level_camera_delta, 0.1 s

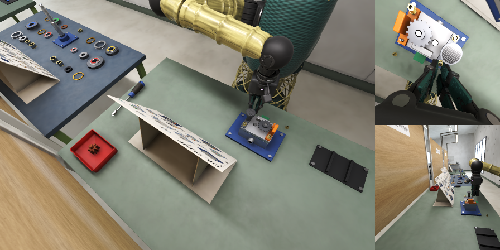R 214 560 418, 0 100 0, -92 0 39, 9. Base. Camera 674, -7 85 52, 100 8 0

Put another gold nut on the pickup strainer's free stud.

R500508500499503501491 B500500500
